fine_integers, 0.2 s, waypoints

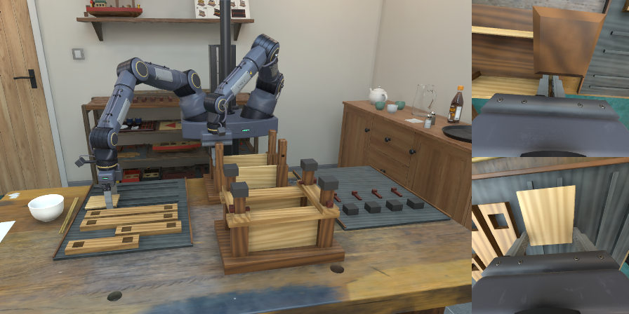R 555 -493 26, 0 0 -100, -100 0 0, 87. L 486 -115 115, 0 0 -100, 0 -100 0, 7. Base. Camera 1673 -254 562, -93 16 -34, 18 98 0
55517,-49291,2588,22213,-22169,-4,8697,48589,-11540,11531,31410,-8,-60,697,0,0,0

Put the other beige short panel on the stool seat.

55514,-49291,2572,22215,-22170,-15,7737,48600,-11537,11541,31414,-5,-66,2197,12,16,1
